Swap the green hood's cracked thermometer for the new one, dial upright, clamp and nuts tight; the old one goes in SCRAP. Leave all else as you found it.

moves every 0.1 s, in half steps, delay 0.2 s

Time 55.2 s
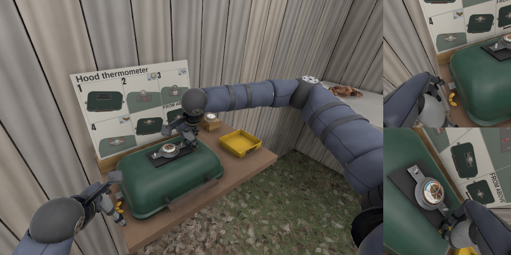C531 R502599381539592503441523578000t516542623i517552624m507544568r490541561l479540555e578545373 L446613331531591527561503421071t515512623i515396624m506456574r490460566l479461560e433607227

hold
R500496500
R500492500
R500484500t500501500
R500478500t499496501i499502501m500500503r500500502l500499502
R500482500t500501501i500498501m500500507r500499506l500499505
Rl500499505
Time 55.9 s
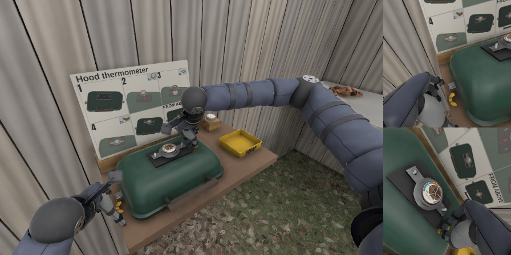C531 R502597381539592503441523578000t516541623i517554625m507544568r490541560l479540554e578544373 L446613331531591527561503421071t515512623i515396624m506456574r490460566l479461560e433607227

Rt500503501i501496500
Rt500501500i501496499
Rt500506498i501491497m500500498r500501498l500500499
Rt500505498i501493498m500500497r500500497l501500497
Rm500500497
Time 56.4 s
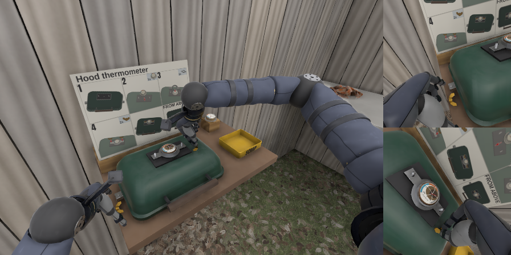C531 R502595381539592503441523577000t515540625i517552626m507544574r490540566l479539560e578543373 L446613331531591527561503421071t515512623i515396624m506456574r490460566l479461560e433607227

Rm500500497r500500497l501500497
Rm500500497l500501498
hold
Rt500504498i500496498r499501499
Rm500500499
Ri501496499r500501499
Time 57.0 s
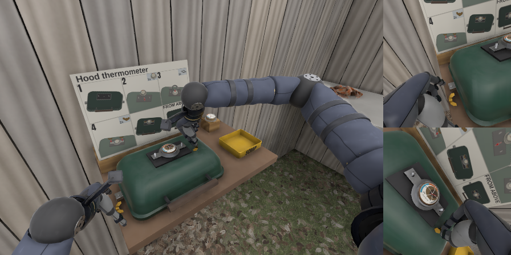C531 R502595381539592503441523577000t515540624i517551626m507544569r490540562l479540555e578543373 L446613331531591527561503421071t515512623i515396624m506456574r490460566l479461560e433607227

Rt500504499i500499500m500500501r500500501
Rt500505499l500499501
Rt500506499i500498499
Ri501497499m500500499r500500499l501500500
Rl501501499
